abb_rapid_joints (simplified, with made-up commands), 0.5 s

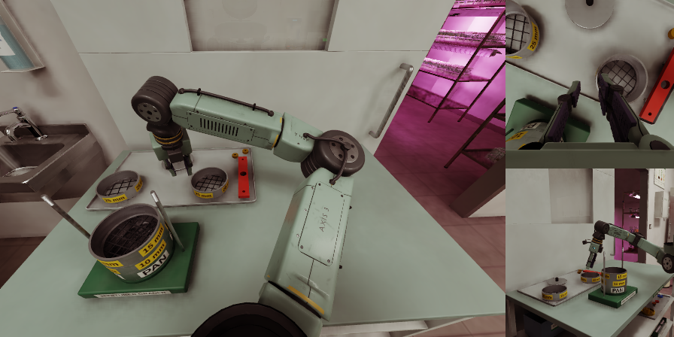R joints 36 104 -68 114 96 -93 -124, 674 197 132, 30 14 -94, 41 -91 -1, 32. Torso joints 609. Base. Head -3 40. Camera 241 -4 488, 76 -4 -64, -5 -100 0
MoveAbsJ [35.9,103.5,-67.9,113.5,95.7,-93.3,-123.5], v10, fine, tool0;
g_MoveTo 31.6;
Set_torso [609.2];
Set_base [0.0,0.0,0.0];
Set_head [-2.9,40.0];

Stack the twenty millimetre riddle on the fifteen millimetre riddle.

MoveAbsJ [36.7,101.8,-72.5,113.5,91.2,-90.8,-122.2], v100, fine, tool0;
Set_torso [610.1];
Set_head [-3.0,40.0];
